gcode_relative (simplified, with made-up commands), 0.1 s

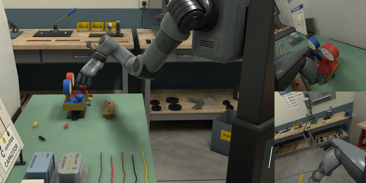R 337 -376 288, 62 45 -64, 49 -86 -12, 96, tips 17 -13 122, 29 106 123, 6 107 125, -18 107 121. L 635 286 119, 33 11 -94, 45 -89 6, 33, tips 17 -13 124, 26 -79 125, 6 -44 75, -13 -40 67. Base. Camera -708 1114 671, 71 -61 -35, -65 -76 0

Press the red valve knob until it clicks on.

T2 G91 G1 X0.0 Y-0.6 Z-2.0 A0.0 B0.0 C0.0 S28.5
T2 M100 (index) -0.1 1.0 0.0
